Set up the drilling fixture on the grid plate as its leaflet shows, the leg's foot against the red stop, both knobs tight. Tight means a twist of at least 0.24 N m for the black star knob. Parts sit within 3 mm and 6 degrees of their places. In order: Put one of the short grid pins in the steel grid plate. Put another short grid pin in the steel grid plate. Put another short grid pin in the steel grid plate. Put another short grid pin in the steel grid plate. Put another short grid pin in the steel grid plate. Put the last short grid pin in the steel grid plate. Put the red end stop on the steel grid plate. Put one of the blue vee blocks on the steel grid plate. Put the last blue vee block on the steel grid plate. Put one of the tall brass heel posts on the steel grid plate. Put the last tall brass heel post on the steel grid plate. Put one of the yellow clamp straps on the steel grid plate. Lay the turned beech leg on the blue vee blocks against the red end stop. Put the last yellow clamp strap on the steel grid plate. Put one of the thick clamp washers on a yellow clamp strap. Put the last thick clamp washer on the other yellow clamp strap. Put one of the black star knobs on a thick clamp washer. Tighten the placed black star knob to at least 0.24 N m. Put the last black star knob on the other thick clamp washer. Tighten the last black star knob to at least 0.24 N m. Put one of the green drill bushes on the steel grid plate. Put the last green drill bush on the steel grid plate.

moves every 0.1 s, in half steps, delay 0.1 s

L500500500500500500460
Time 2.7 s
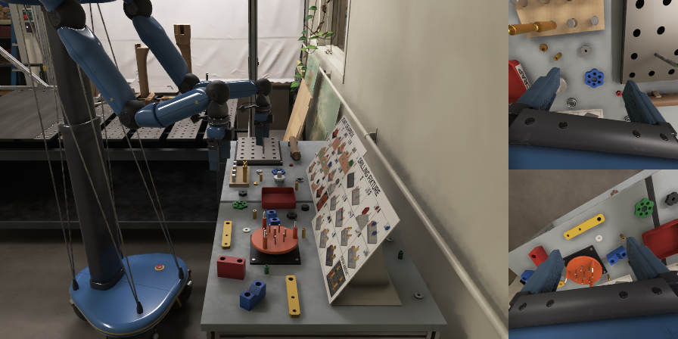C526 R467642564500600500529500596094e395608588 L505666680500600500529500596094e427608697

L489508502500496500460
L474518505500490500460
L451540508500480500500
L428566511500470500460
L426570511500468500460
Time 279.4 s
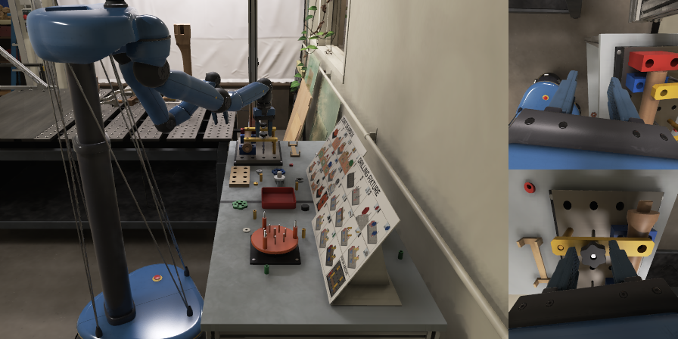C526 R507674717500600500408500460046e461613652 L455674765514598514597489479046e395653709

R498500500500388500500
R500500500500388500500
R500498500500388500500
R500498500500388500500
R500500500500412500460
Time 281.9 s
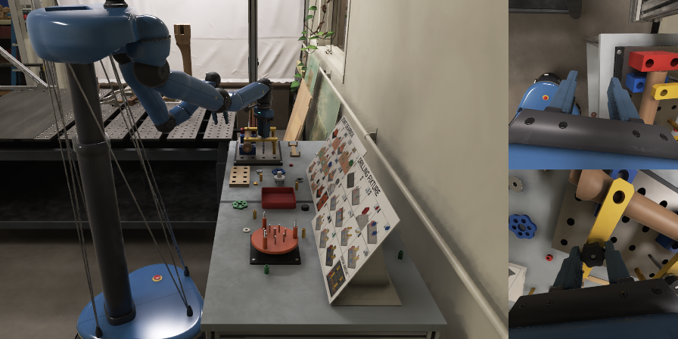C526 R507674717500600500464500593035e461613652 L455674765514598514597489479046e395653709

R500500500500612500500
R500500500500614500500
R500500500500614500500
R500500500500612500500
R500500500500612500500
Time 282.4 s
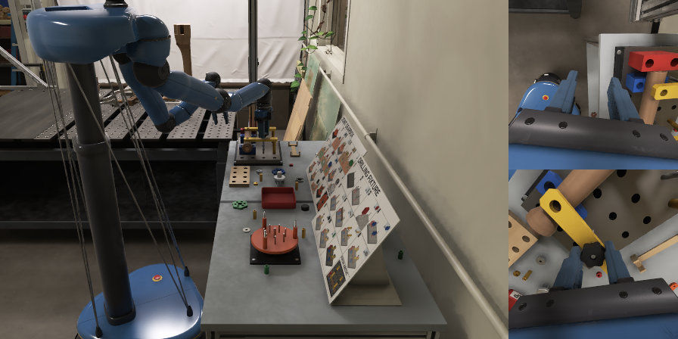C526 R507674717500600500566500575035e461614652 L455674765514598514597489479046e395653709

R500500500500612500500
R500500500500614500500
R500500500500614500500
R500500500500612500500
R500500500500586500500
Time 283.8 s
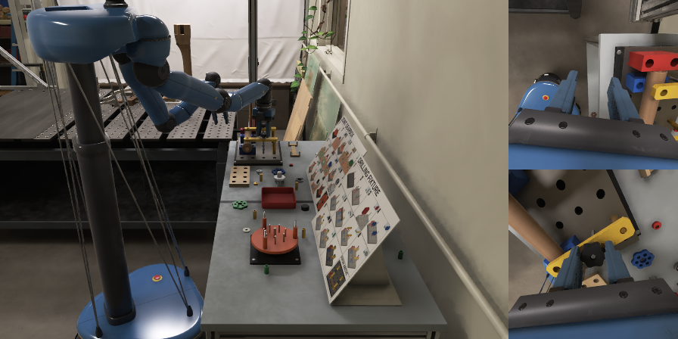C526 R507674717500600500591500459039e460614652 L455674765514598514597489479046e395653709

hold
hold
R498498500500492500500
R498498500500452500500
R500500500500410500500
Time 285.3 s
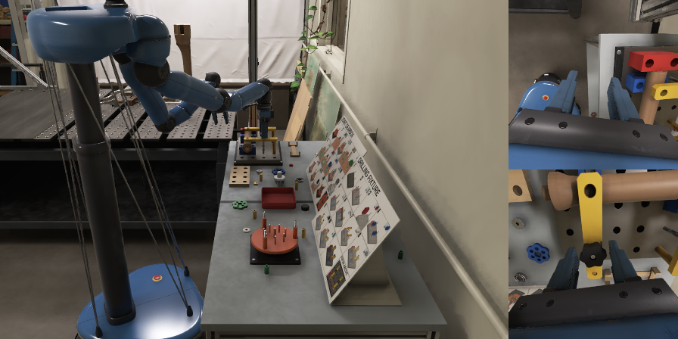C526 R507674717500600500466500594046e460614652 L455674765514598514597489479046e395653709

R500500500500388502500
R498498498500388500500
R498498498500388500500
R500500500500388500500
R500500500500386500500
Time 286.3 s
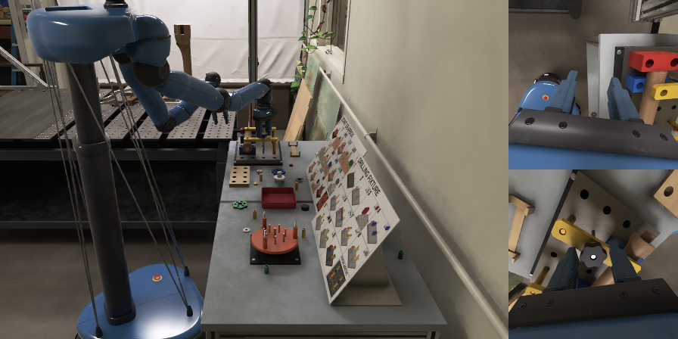C526 R507674717500600500442500419046e461613652 L455674765514598514597489479046e395653709

R500500500500388500500
R500500500500394500460
R500500500500434500460
R500500500500480500460
hold
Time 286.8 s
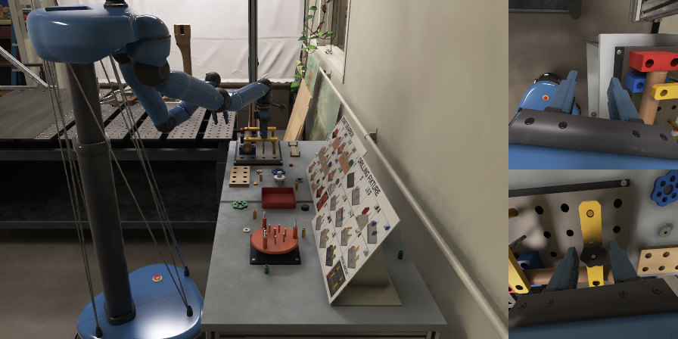C526 R507674717500600500510500401037e461613653 L455674765514598514597489479046e395653709

R500498498500500500463
R500498500
R500498500502508500500
R500498500502544500500
R500498500500584500500
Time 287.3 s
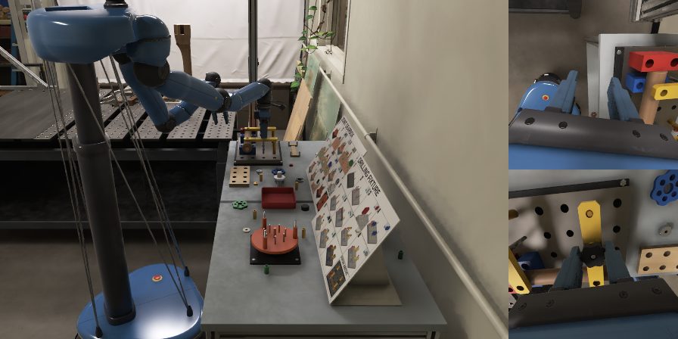C526 R507674717500600500496500400035e461613652 L455674765514598514597489479046e395653709

R500498500500600500500
R500498500500604500500
R500498500500604500500
R500498500500604500500
R500498500500604500500
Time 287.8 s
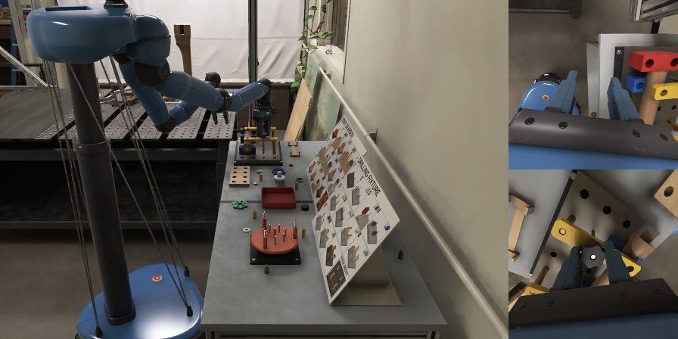C526 R507674717500600500414500449035e461613652 L455674765514598514597489479046e395653709

R500498500500604500500
R500498500500604500500
R500498500500604500500
R500498500500602500500
R500498500500602500500
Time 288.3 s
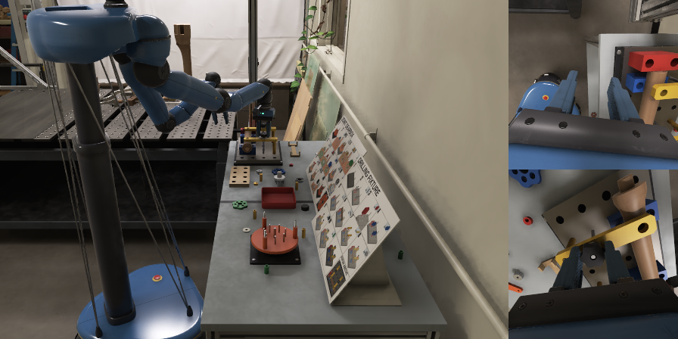C526 R507675717500600500411500545035e461614652 L455674765514598514597489479046e395653709

R500500500498604500500
R500500500498604500500
R500500500500604500500
R500500500500604500500
R500500500500604500500
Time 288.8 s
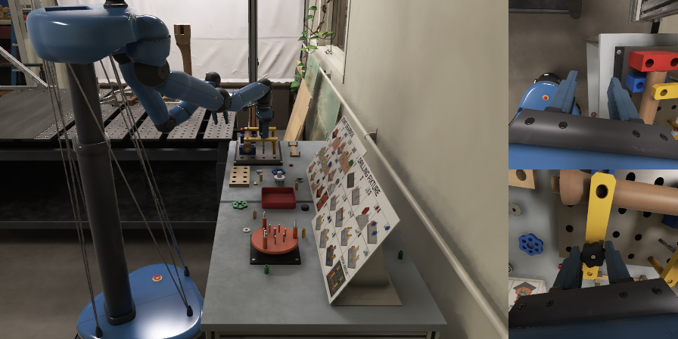C526 R507675717500600500490500599035e461613652 L455674765514598514597489479046e395653709

R500500500500604500500
R500500500500604500500
R500500500500602500500
R500500500500604500500
R500500500500602500500
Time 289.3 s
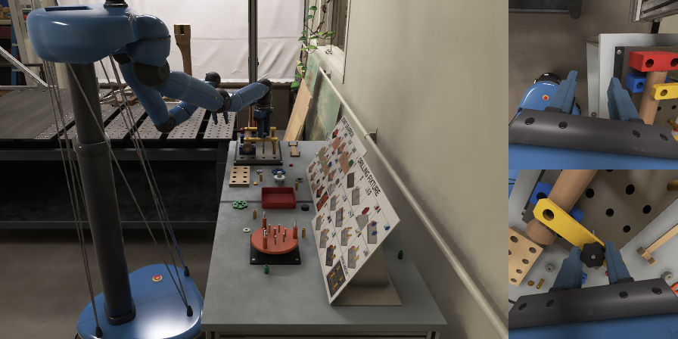C526 R507675717500600500571500570035e461614652 L455674765514598514597489479046e395653709

R500500500500588500500
R500500500500572500500
R500500500500556500500
R500498500500542500500
R500498500500526500500
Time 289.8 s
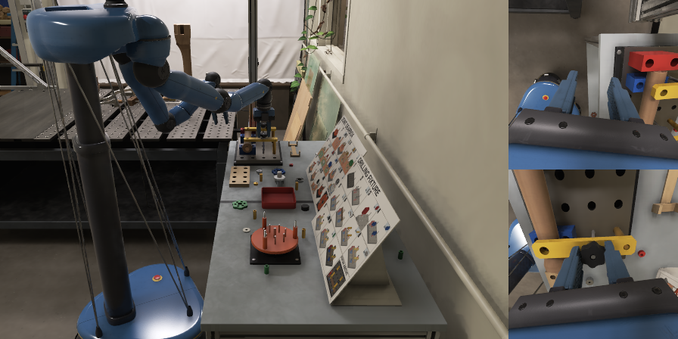C526 R507675717500600500600500505034e461614652 L455674765514598514597489479046e395653709

hold
hold
R500498500500502500512
hold
hold
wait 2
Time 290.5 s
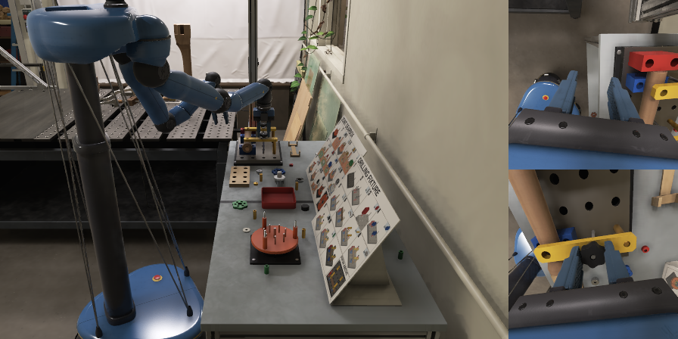C526 R507675717500600500600500501042e461614652 L455674765514598514597489479046e395653709

hold
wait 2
R498498500
R498482500
R501462496500498500500
R514444474500490500500
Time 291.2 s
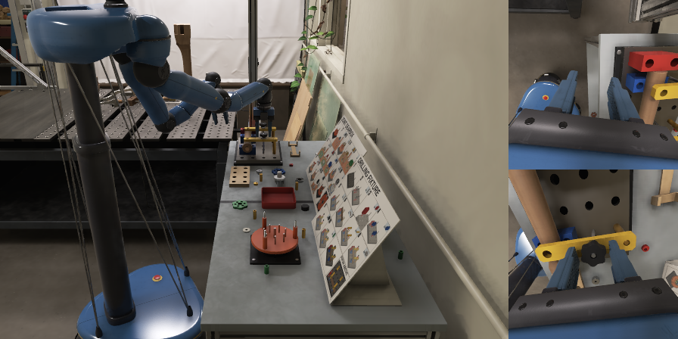C526 R507672717500600500600500501046e460614652 L455674765514598514597489479046e395653709

R528434447500478500500
R540432427500468498500
R549434415503462495500
R553440417512462482500
R553446424520464472500
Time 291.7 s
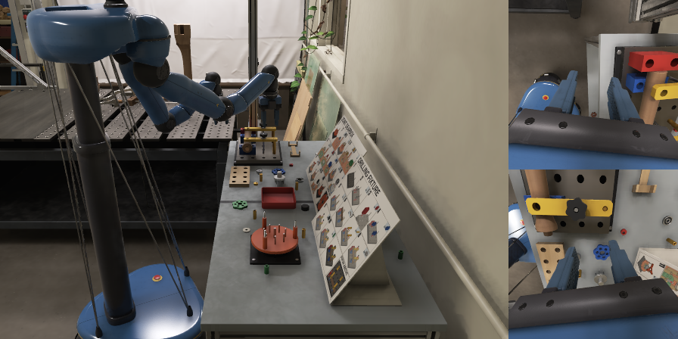C526 R517654700504600504596495527046e464624641 L455674765514598514597489479046e395653709

R554446420519464467500
R558442412512462466500
R561444407503460466500
R562446403497460467500
R561450401491462467500
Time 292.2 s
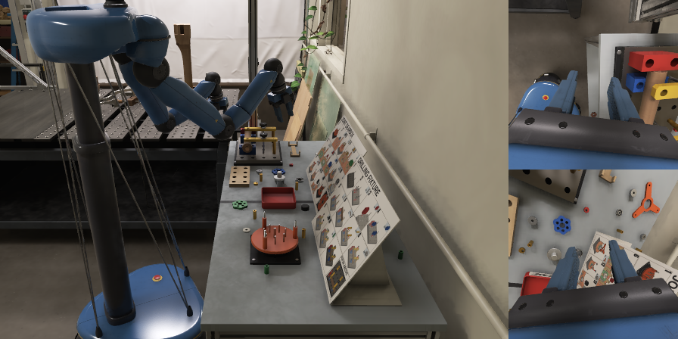C526 R533638677530593523573463557046e467634625 L455674765514598514597489479046e395653709

R558454402484464470500
R551462415483470476500
R538472437485478484500
R520484463492488492500
R507494487497496497500
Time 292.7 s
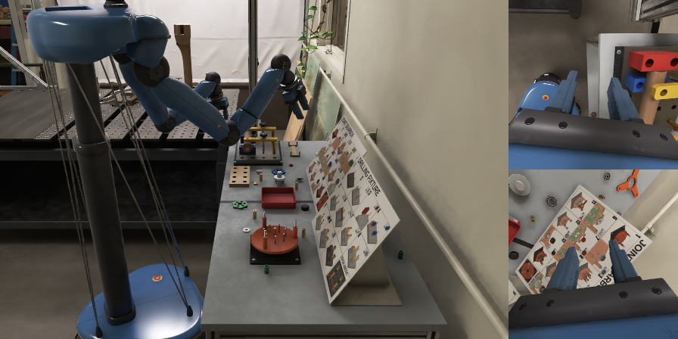C526 R547628654543587522545458579046e472634616 L455674765514598514597489479046e395653709

hold
hold
hold
hold
B498498501
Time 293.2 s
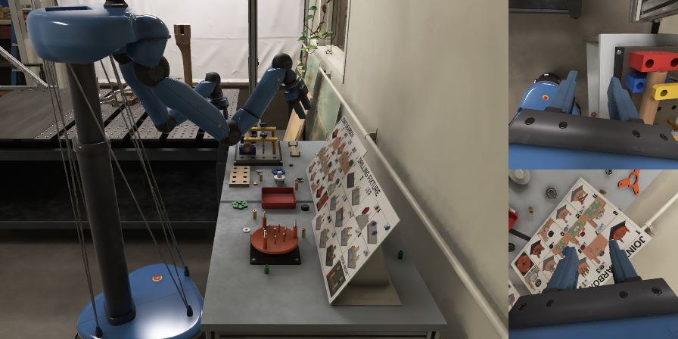C526 R547628654544587522544458579046e472634616 L455674765514598514597489479046e395653709

B496495503
B494492504
B491489504
B489487506
B488485507
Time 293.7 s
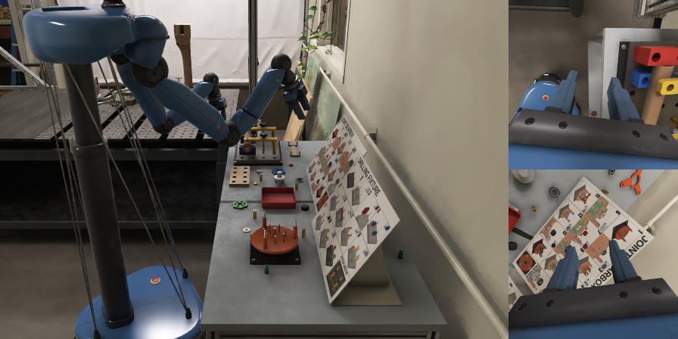C526 R545628651543587522543458580046e471634612 L452674760514598514598489481046e392653704

B486482508
R500500500 B484480509
B482478511
B480475511
B478473512
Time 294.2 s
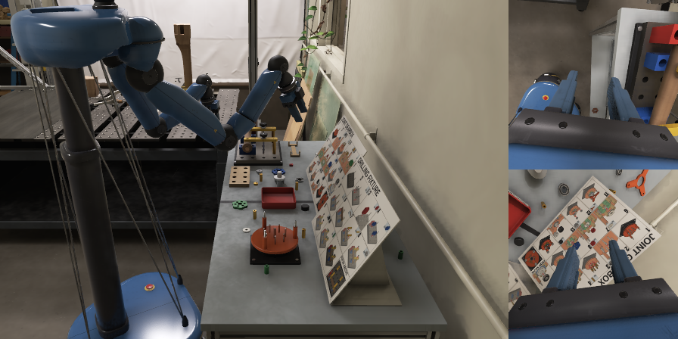C526 R541628644542587524540458582046e469634604 L444674750513598514598489484046e387653693

B477471513
B476469515
B474467516
B473466516
B471464516
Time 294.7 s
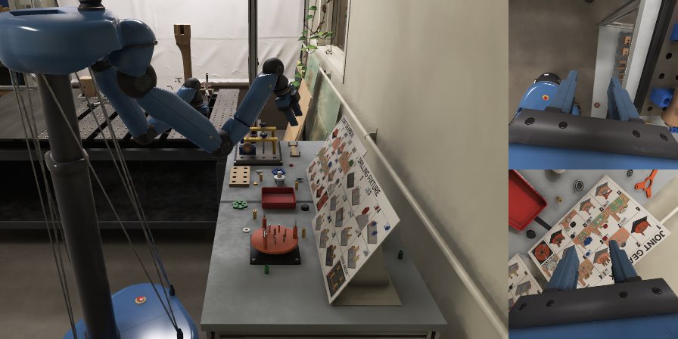C526 R535628630541587526535458584046e464634584 L431674730512598515599489490046e378653668

B470462517
B469460518
B468459519
B466458520
B466457520
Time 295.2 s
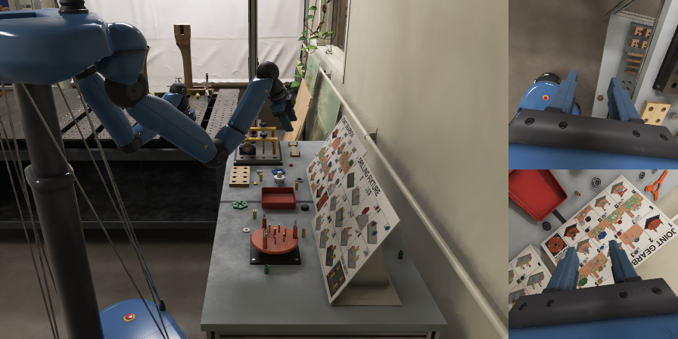C526 R528628613539587529529458586046e461634563 L418674706511598516599489497046e369653640

B465456520
B465455521
B464454521
B464453521
B463453521
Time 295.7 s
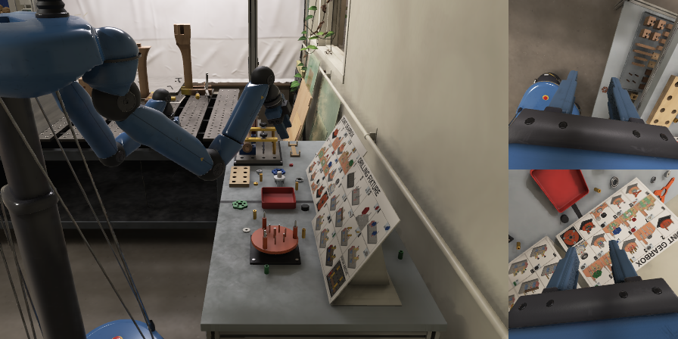C526 R522628594536587532522458588046e460634538 L405674678510598517599489506046e361653608

B463453522
B463453522
B463453522
B463453521
B463453521
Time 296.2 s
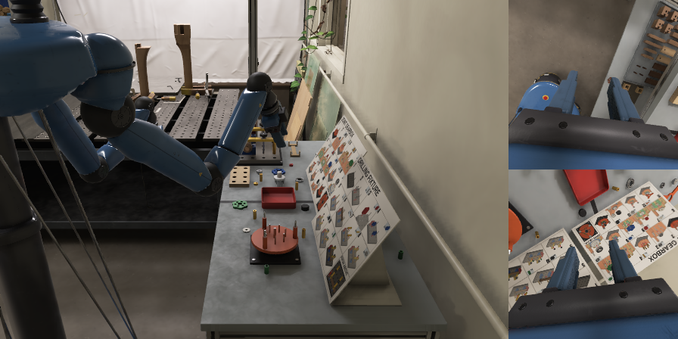C526 R518628574534587535514458590046e461634513 L394674647509598518598489514046e356653574

B463453521
B464454521
B465455521
B465456521
B466457520
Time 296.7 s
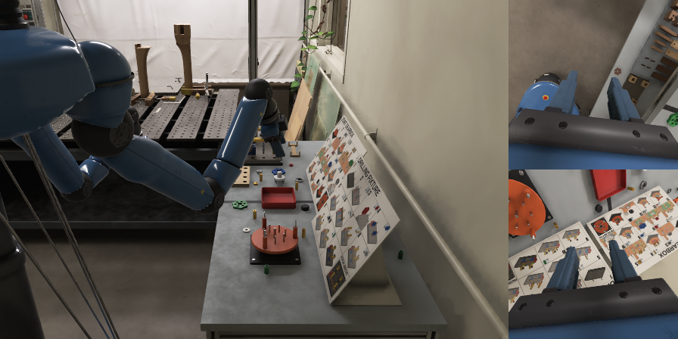C526 R515628554530587538507458591046e463634489 L386674617507598518597489522046e354653541

B467458519
B467459519
B468460518
B470462517
B471463517
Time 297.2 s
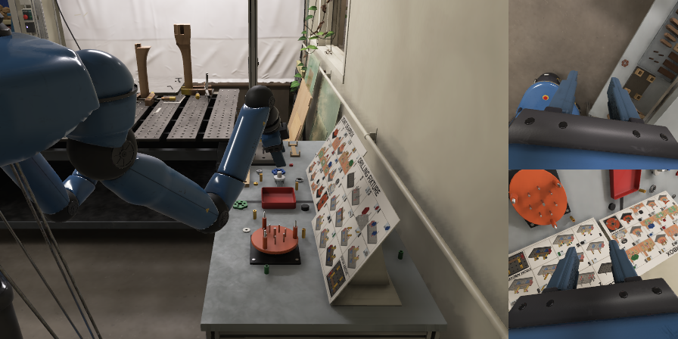C526 R514628536528587540500458591046e467634467 L381674589506598519595489529046e355653511

B473465517
B474467516
B475469514
B476471513
B479473512
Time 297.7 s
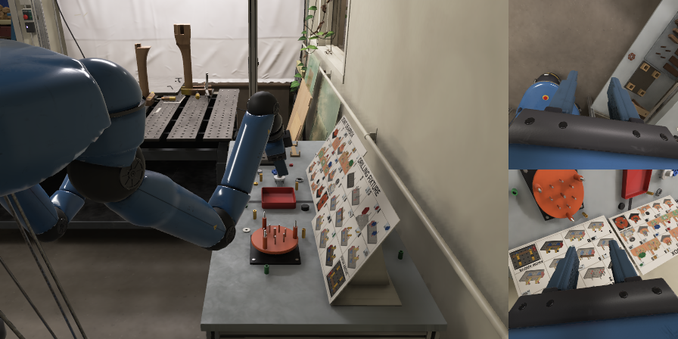C526 R515628522525587542495458591046e471634450 L378674567504598519593489535046e356653488

B480475511
B482477511
B484480510
B486482508
B487485507
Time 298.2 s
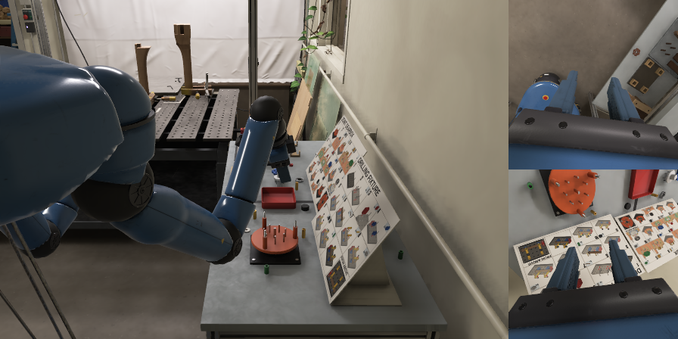C526 R515628512523587543491458590046e475634439 L377674552504598519592489538046e359653472

B489487506
B491489505
B494492504
B496495503
B497497501
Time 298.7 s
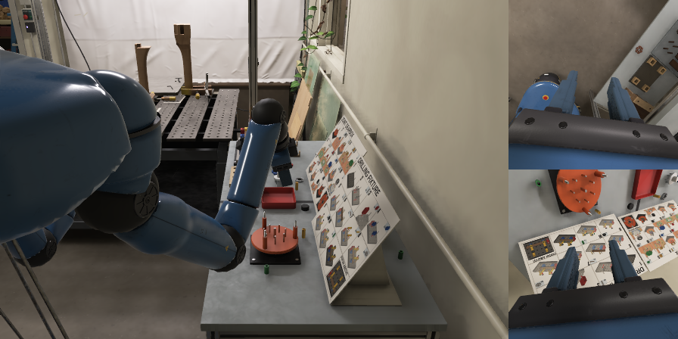C526 R516628508523587543490458590046e477634434 L377673545503598519591489540046e360653465

B499498501
B501494502
B503487504
B504480507
L507496497500500500500 B505473510
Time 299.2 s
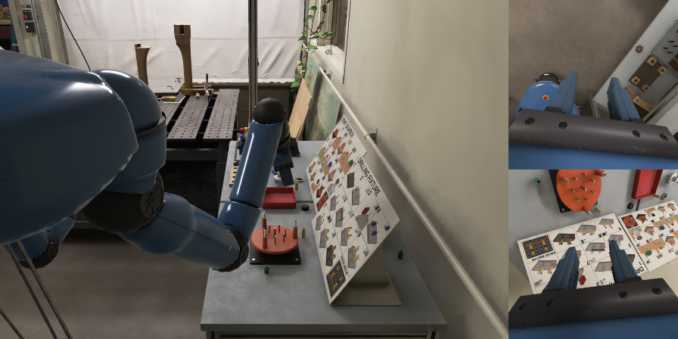C526 R518627508522587543488458590046e481634433 L379674543503598519590489541046e364653463

B505467512
B507461514
B508455515
B509450517
B510446520
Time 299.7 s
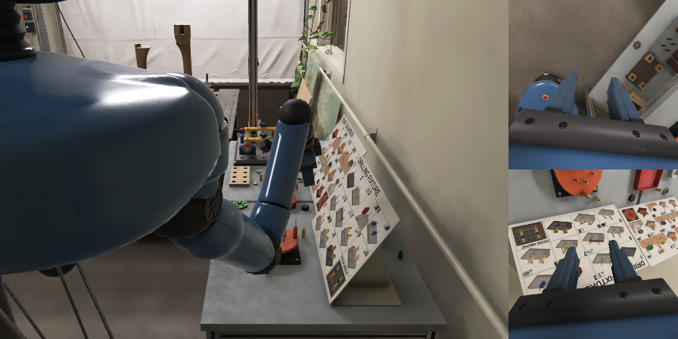C526 R534628508520587545483458589046e500634431 L392674535503598519588489546046e382653454

B511442521
B512438522
B512435523
B513433524
B513432524
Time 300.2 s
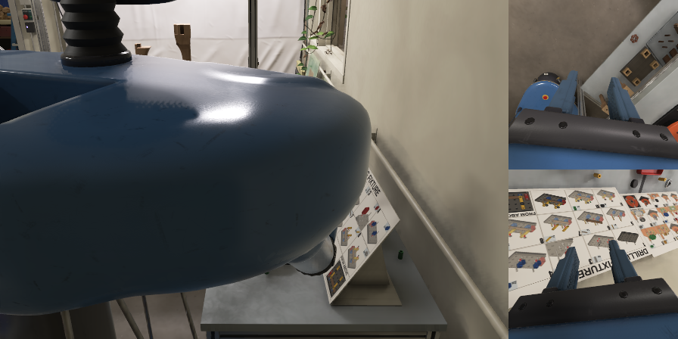C526 R557628509516587546475458587046e530634430 L414674524501598519584489554046e410653442

B513431525
B513432525
B513433524
B512434523
B512436523
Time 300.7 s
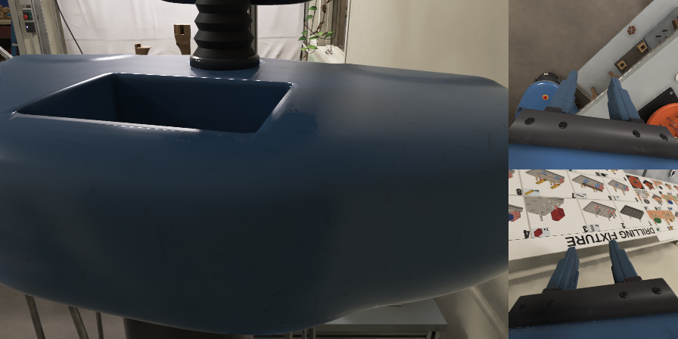C526 R579628513512587547468458585046e556634432 L435674516499598519579489561046e435653434

B512439522
B511442521
B509446519
B508452517
B508457515
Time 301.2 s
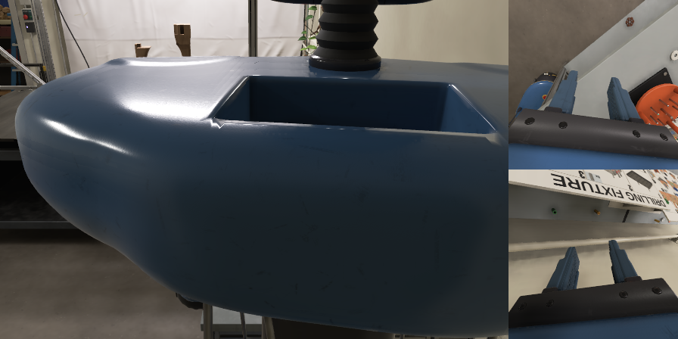C526 R602628519507587548461458582046e589634436 L458673509497598519573489567046e468653427

B507462513
B506469511
B504476509
B503482507
B502488504
